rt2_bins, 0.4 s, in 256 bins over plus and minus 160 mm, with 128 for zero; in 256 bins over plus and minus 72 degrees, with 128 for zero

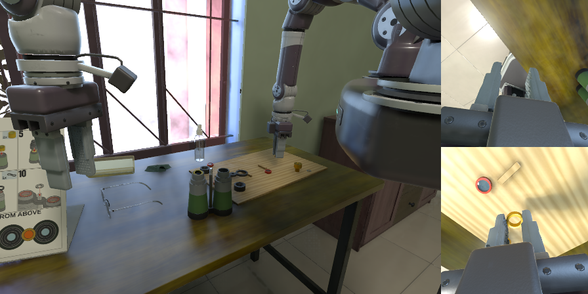R 343 -377 67, 0 0 -100, 56 -83 0, 22. L 466 292 226, 0 0 -100, 25 -97 0, 36. Base. Camera 133 481 382, 44 -84 -33, -88 -47 3

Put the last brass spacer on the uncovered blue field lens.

0 138 198 149 127 128 128 254 128 128 128 128 128 128 157 128 128 128
